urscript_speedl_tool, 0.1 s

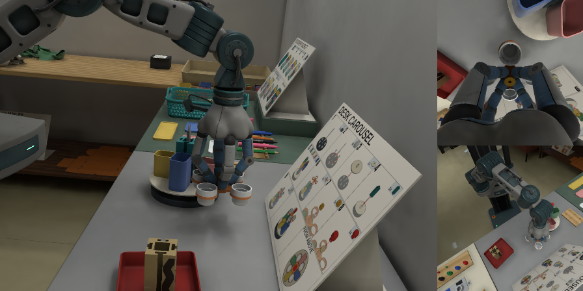R 35 354 818, 1 100 0, 98 -1 18, 17, tips 0 -18 156, 17 0 157, 0 18 157, -19 0 157. Camera 470, 3 33 94, 100 -8 0

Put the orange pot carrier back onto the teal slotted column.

speedl(in_tool([0.033, -0.013, -0.226, -0.05, -0.02, 0.39]), a=5)
rq_move(253)
set_thumb([0.000, 0.011, -0.011])
set_index([-0.020, 0.000, -0.020])
set_middle([0.000, -0.020, -0.020])
set_ring([0.020, 0.000, -0.020])
